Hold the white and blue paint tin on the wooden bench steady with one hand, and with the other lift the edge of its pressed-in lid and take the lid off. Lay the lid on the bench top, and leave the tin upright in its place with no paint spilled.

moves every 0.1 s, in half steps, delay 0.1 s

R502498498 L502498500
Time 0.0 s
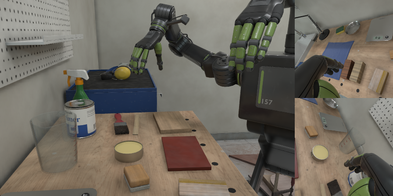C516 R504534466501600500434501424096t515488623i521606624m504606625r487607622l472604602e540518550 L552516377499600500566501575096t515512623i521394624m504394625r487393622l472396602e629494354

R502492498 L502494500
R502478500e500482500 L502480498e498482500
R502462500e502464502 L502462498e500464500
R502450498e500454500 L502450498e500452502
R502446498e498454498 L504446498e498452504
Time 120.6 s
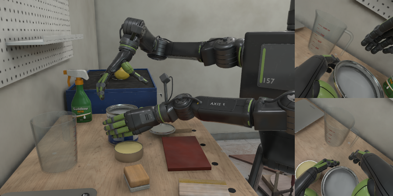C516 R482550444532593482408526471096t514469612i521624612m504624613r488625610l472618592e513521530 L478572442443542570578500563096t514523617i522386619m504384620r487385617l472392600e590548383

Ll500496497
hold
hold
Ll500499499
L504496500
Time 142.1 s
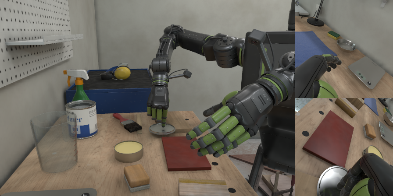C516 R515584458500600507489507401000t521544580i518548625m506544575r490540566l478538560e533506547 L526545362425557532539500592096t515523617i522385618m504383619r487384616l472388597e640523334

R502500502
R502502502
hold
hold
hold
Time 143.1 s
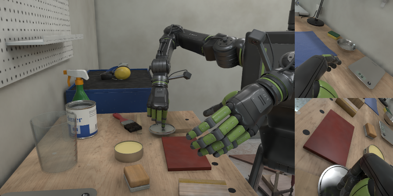C516 R514585458500600507489507401000t521544580i518548625m506544575r490540566l478538560e533506547 L526545362425557532539500592096t515523617i522385618m504383619r487384616l472388597e640523334

Ri499500500
hold
R502500502
hold
hold
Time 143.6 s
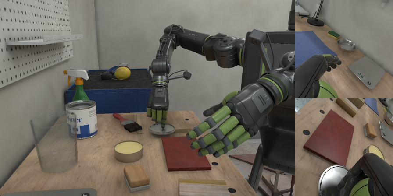C516 R515585458500600506489506401000t521544580i517548624m506544575r490540566l478538560e533506547 L526545362425557532539500592096t515523617i522385618m504383619r487384616l472388597e639523334

hold
hold
R498500498
R494500496i499501500
R490502493
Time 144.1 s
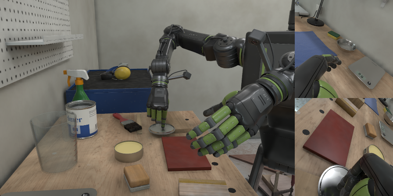C516 R514585458500600506489506401000t521544580i517546624m506544575r490540566l478538560e532507546 L526545362425557532539500592096t515523617i522385618m504383619r487384616l472388597e639523334

R485502491
R485502489i499503501
R485504489i499503501
R485504489
R485506489i499505502
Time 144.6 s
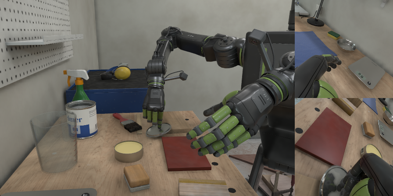C516 R510585455500600507489507401000t521544580i518544623m506544575r490540566l478538560e529509544 L526545362425557532539500592096t515523617i522385618m504383619r487384616l472388597e639523334

R485504487i499505502
R487504489i499506502
R489502489i499505502
R487502489i499505501
R487502487i499502501
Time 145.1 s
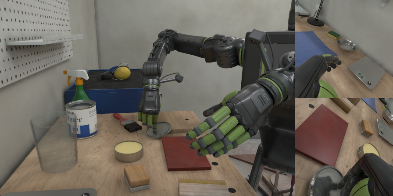C516 R506587452500600507489507401000t521544580i517549625m506544575r490540566l478538560e525512542 L526545362425557532539500592096t515523617i522385618m504383619r487384616l472388597e640523334

R487502487i500499500
R489502489
R489504491
R491506491i500499500
R493508490
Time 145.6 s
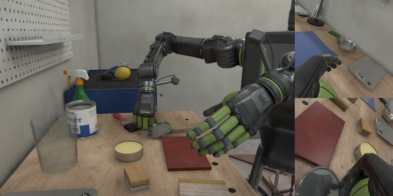C516 R502589449500600507489507401000t521544580i517547624m506544575r490540566l478538560e522515539 L526545362425557532539500592096t515523617i522385618m504383619r487384616l472388597e640523334

R493508490
R493506488
R493504486
R491500485
R493500484
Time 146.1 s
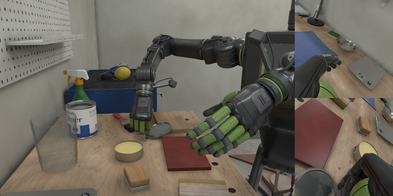C516 R499590446500600507489507401000t521544580i517547624m506544575r490540566l478538560e519518536 L526545362425557532539500592096t515523617i522385618m504383619r487384616l472388597e640523334

R493502486
R495502488
R496502492
hold
Ri499505502
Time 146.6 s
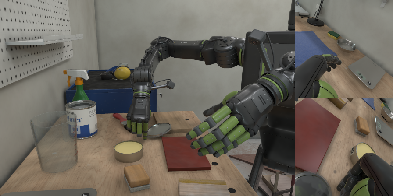C516 R498591443500600507489507401000t521544580i518543623m506544575r490540566l478538560e517520534 L526545362425557532539500592096t515523617i522385618m504383619r487384616l472388597e640523334

R502502500i499506502
Ri499507502
Ri499509503
Ri499507502
hold
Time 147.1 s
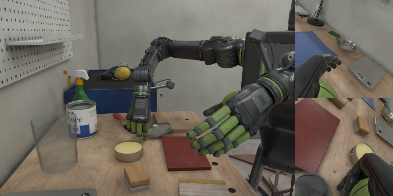C516 R497590443500600507489507401000t521544580i518545623m506544575r490540566l478538560e517520534 L526545362425557532539500592096t515523617i522385618m504383619r487384616l472388597e640523334

Ri498508503
hold
hold
Ri498510503
R502496500
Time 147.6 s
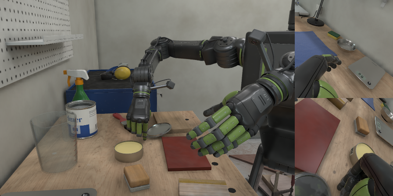C516 R497590443500600506489506401000t521544580i518545623m506544575r490540566l478538560e517520534 L526545362425557532539500592096t515523617i522385618m504383619r487384616l472388597e640523334

R502492502i498510503
R502484502i498509502
R504468502i499506501
R508458503i501495499
R513458511500496500500i501492498
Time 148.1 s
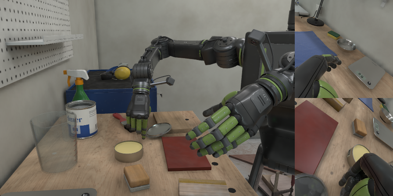C516 R498585443500600507489507401000t521544580i516556627m506544575r490540566l478538560e518518535 L526545362425557532539500592096t515523617i522385618m504383619r487384616l472388597e640523334

R521462523498494500500
R530468534496492500500
R537474542496490500500i500498500
R541478546498488500500i500498500
R541482546498486500500i500499500
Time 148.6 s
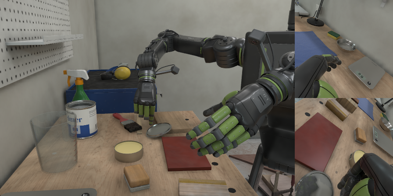C516 R504578451499600504496504400000t521544580i517549625m506544575r490540566l478538560e525512542 L526545362425557532539500592096t515523617i522385618m504383619r487384616l472388597e640523334

R539488544496486500500
R539494542496488498500
R539500540498488498500
R537506540498488500500
R537508540498488500500
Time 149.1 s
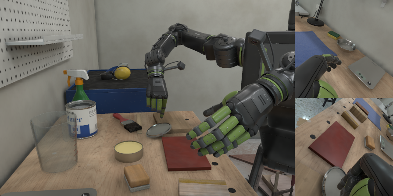C516 R514576462499600501508501400000t521544580i517548624m506544575r490540566l478538560e538505550 L526545362425557532539500592096t515523617i522385618m504383619r487384616l472388597e640523334

R532510534498490498500
R524514525498492498500
R515522515
R506526506500498500500
R504524502
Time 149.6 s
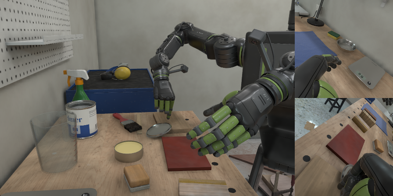C516 R520582469500600499515499401000t521544580i517548624m506544575r490540566l478538560e546503553 L526545363425557532539500592096t515523617i522385618m504383619r487384616l472388597e640523334

R502516500
R502508500
hold
hold
hold
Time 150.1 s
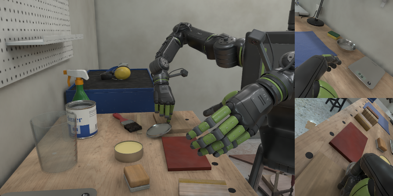C516 R520584469500600499515499401000t521544580i517548624m506544575r490540566l478538560e545504553 L526545362425557532539500592096t515523617i522385618m504383619r487384616l472388597e640523334

R502500500
R502502500
R502502500
R502502500
R502502500
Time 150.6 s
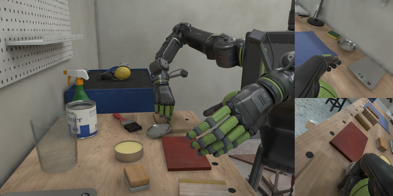C516 R520585469500600499515499401000t521544580i517548624m506544575r490540566l478538560e544504553 L526545362425557532539500592096t515523617i522385618m504383619r487384616l472388597e640523334

R502502500
R502502500
R502498500
hold
Ri500501500
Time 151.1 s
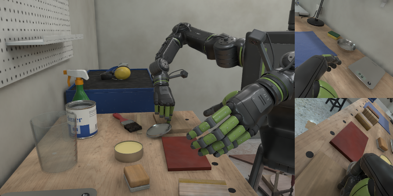C516 R520586469500600499515499401000t521544580i517547624m506544575r490540566l478538560e544504553 L526545362425557532539500592096t515523617i522385618m504383619r487384616l472388597e640523334

hold
hold
hold
R502496498i500502501
R498496494
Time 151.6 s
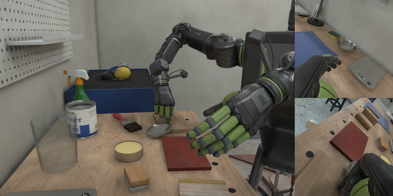C516 R520586469500600499515499401000t521544580i518546624m506544575r490540566l478538560e544504553 L526545362425557532539500592096t515523617i522385618m504383619r487384616l472388597e640523334

R493496488
R491498487
R489498485
R487498483
R487498483
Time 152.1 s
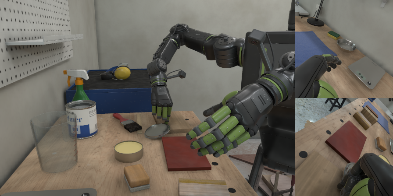C516 R517585466500600499515499401000t521544580i518548625m506544575r490540566l478538560e541505551 L526545362425557532539500592096t515523617i522385618m504383619r487384616l472388597e640523334

R489498485
R489496485
R489496485
R489498485
R489498485
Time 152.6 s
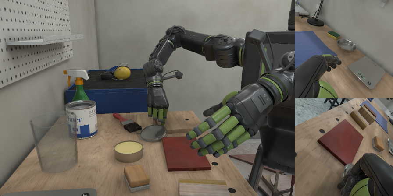C516 R513585461500600499515499401000t521544580i518548625m506544575r490540566l478538560e535508548 L526545362425557532539500592096t515523617i522385618m504383619r487384616l472388597e640523334

R489498485
R491500487
R491502489
R491502489
R494502492i499501500
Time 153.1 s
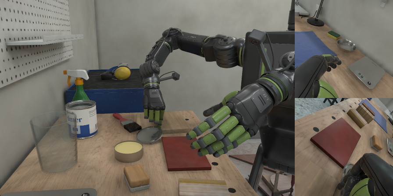C516 R510586458500600499515499401000t521544580i518547624m506544575r490540566l478538560e531510546 L526545362425557532539500592096t515523617i522385618m504383619r487384616l472388597e640523334

R496500494
hold
hold
hold
R502500502
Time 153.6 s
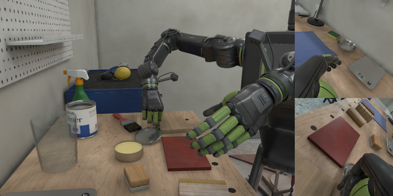C516 R509586457500600499515499401000t521544580i518546624m506544575r490540566l478538560e530511545 L526545362425557532539500592096t515523617i522385618m504383619r487384616l472388597e640523334

R500504504
R498506506
R496508506
R496510504
R496510500
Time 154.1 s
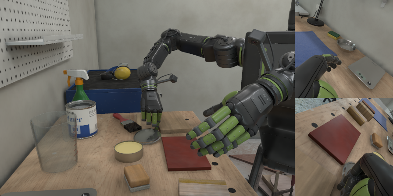C516 R508589458500600499515499401000t521544580i518546624m506544575r490540566l478538560e529511545 L526545362425557532539500592096t515523617i522385618m504383619r487384616l472388597e640523334

R496506492
R495500486
R493498484
R491498487
R493498486
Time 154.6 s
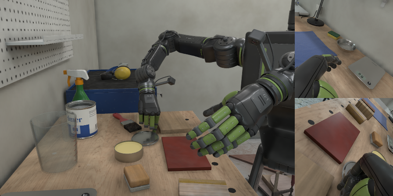C516 R506590456500600499515499401000t521544580i518546624m506544575r490540566l478538560e527513543 L526545362425557532539500592096t515523617i522385618m504383619r487384616l472388597e640523334

R493496486
R493496488
R495498490
R500498494
hold
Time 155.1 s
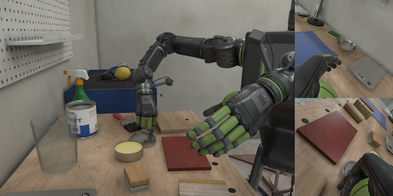C516 R503590453500600499515499401000t521544580i518546624m506544575r490540566l478538560e524515541 L526545362425557532539500592096t515523617i522385618m504383619r487384616l472388597e640523334

hold
R504492504
R504486506
R505478512
R503470518
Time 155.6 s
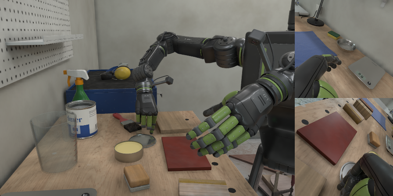C516 R504588453500600499515499401000t521544580i518546624m506544575r490540566l478538560e525514542 L526545362425557532539500592096t515523617i522385618m504383619r487384616l472388597e640523334

R498464526
R494460534
R489460543
R487462547
R483468547
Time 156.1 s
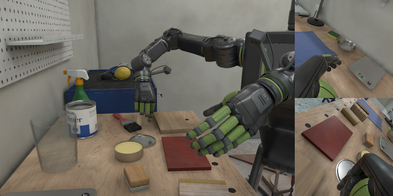C516 R502579462500600499515499401000t521544580i518546624m506544575r490540566l478538560e532510547 L526545362425557532539500592096t515523617i522385618m504383619r487384616l472388597e640523334

R481474549
R479484549
R479488549
R484492539
R490496525
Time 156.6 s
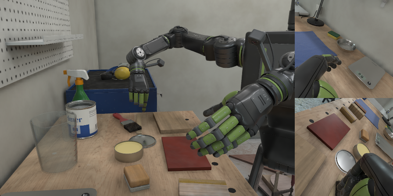C516 R495574476500600499515499401000t521544580i518546624m506544575r490540566l478538560e540508551 L526545362425557532539500592096t515523617i522385618m504383619r487384616l472388597e640523334

R495498510
hold
R502496500
hold
hold
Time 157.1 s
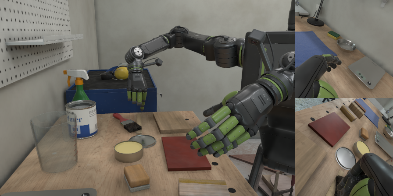C516 R494574477500600499515499401000t521544580i518546624m506544575r490540566l478538560e540508551 L526545362425557532539500592096t515523617i522385618m504383619r487384616l472388597e640523334

hold
hold
hold
hold
R500508504
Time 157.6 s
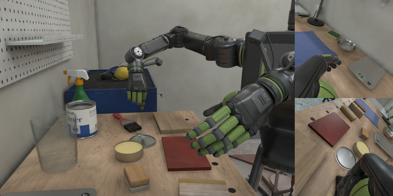C516 R494574477500600499515499401000t521544580i518546624m506544575r490540566l478538560e540508551 L526545362425557532539500592096t515523617i522385618m504383619r487384616l472388597e640523334

R497520508
R491530511
R487536513
R487538515
R491536513
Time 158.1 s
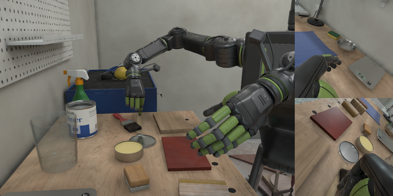C516 R492582480500600499515499401000t521544580i518546624m506544575r490540566l478538560e538509551 L526545362425557532539500592096t515523617i522385618m504383619r487384616l472388597e640523334

R495528508
R496520502
R496512496
R496508492
R491504489
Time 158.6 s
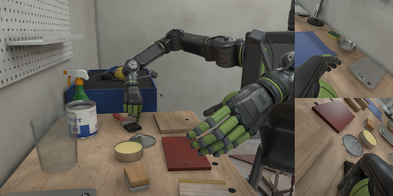C516 R490588481500600499515499401000t521544580i518546624m506544575r490540566l478538560e535511549 L526545362425557532539500592096t515523617i522385618m504383619r487384616l472388597e640523334

R489500487
R489498487
R491498485
R489498485
R489496487
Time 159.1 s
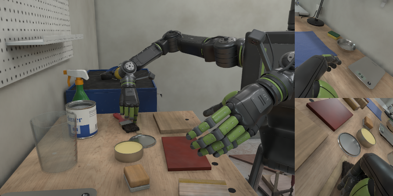C516 R486589477500600499515499401000t521544580i518546624m506544575r490540566l478538560e531513547 L526545362425557532539500592096t515523617i522385618m504383619r487384616l472388597e640523334

R489496487
R489498487
R491498489
R494498492
hold
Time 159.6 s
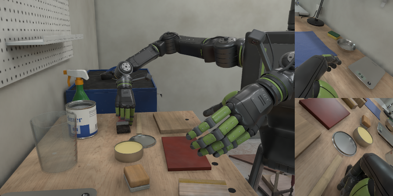C516 R482589474500600499515499401000t521544580i518546624m506544575r490540566l478538560e528515544 L526545362425557532539500592096t515523617i522385618m504383619r487384616l472388597e640523334

hold
hold
hold
R504492502
R506486502
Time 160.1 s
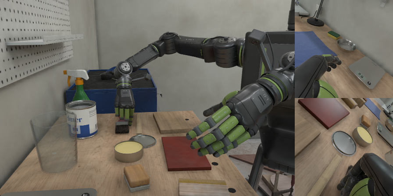C516 R482589474500600499515499401000t521544580i518546624m506544575r490540566l478538560e528515544 L526545362425557532539500592096t515523617i522385618m504383619r487384616l472388597e640523334

R512472501502502500500
R516458501502506500500
R522442495502512500500
R525428486502518500500
R527418482502522500500
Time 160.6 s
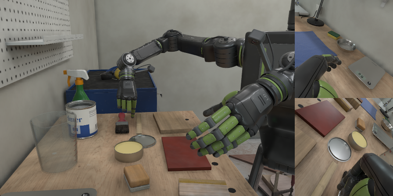C516 R486579473500600501509501400000t521544580i518546624m506544575r490540566l478538560e532512547 L526545362425557532539500592096t515523617i522385618m504383619r487384616l472388597e640523334

R527412478502526500500e525488514
R527412478504528500500
R527412478504528500500
R527414478502526498500
R527420478502524498500
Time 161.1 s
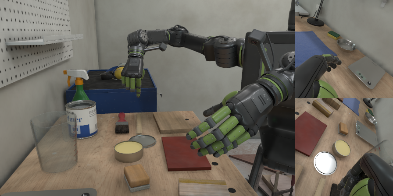C516 R493554467500600504482504402000t521544580i518546624m506544575r490540566l478538560e538507550 L526545362425557532539500592096t515523617i522385618m504383619r487384616l472388597e640523334

R521440485502520498500
R513460491502512500500
R508480496500506500500
hold
hold
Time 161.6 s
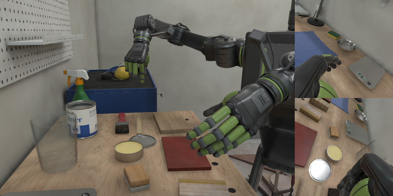C516 R496545465501600505472506404000t521544580i518546624m506544575r490540566l478538560e538506550 L526545362425557532539500592096t515523617i522385618m504383619r487384616l472388597e640523334

hold
hold
Rt500500504i499507502m500500501
Rt499497521i498523505m499502515r500499508l500499502
Rt497478540i498542504m498515536r499505532l501499519
